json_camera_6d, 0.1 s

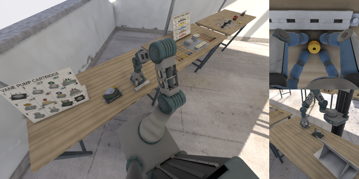R 25 -73 896, 0 56 83, -99 -10 7, 41, tips 0 -30 157, 29 0 157, 0 30 158, -29 0 158. Base. Camera 719, 0 -56 -83
{"arm": {"position": [0.025, -0.073, 0.896], "rotation": [-0.123, 0.825, -0.551, -0.992, -0.102, 0.068], "gripper": 0.041, "thumb": [0.000, -0.030, 0.157], "index": [0.029, 0.000, 0.157], "middle": [0.000, 0.030, 0.158], "ring": [-0.029, 0.000, 0.158]}, "base": [0.000, 0.000, 0.000]}

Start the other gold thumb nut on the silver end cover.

{"arm": {"position": [0.025, -0.073, 0.896], "rotation": [-0.123, 0.825, -0.551, -0.992, -0.102, 0.068], "gripper": 0.032, "thumb": [0.000, -0.026, 0.157], "index": [0.024, 0.000, 0.157], "middle": [0.000, 0.025, 0.158], "ring": [-0.024, 0.000, 0.158]}, "base": [0.000, 0.000, 0.000]}
